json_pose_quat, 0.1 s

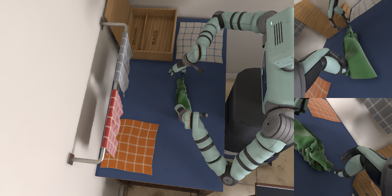R 489 -90 66, -1 0 -100, 97 25 -1, 32, tips 13 17 105, 18 62 105, 4 62 105. L 459 117 45, 1 -2 -100, -63 78 -2, 0, tips 13 -32 105, 19 -42 105, 2 -39 106. Base. Camera 453 574 1364, 13 -37 -92, -99 -12 -9
{"right": {"position": [0.489, -0.090, 0.066], "rotation": [0.003, -0.612, -0.791, 0.002], "gripper": 0.032, "thumb": [0.013, 0.017, 0.105], "index": [0.018, 0.062, 0.105], "middle": [0.004, 0.062, 0.105]}, "left": {"position": [0.459, 0.117, 0.045], "rotation": [0.004, -0.332, 0.943, -0.010], "gripper": 0.000, "thumb": [0.013, -0.032, 0.105], "index": [0.019, -0.042, 0.105], "middle": [0.002, -0.039, 0.106]}, "base": [0.000, 0.000, 0.000]}

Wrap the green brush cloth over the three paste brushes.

{"right": {"index": [0.018, 0.061, 0.106], "middle": [0.004, 0.061, 0.106]}, "left": {"position": [0.452, 0.117, 0.055], "rotation": [0.005, -0.357, 0.934, -0.018], "thumb": [0.014, -0.048, 0.099], "index": [0.017, -0.032, 0.101], "middle": [0.004, -0.033, 0.103]}}
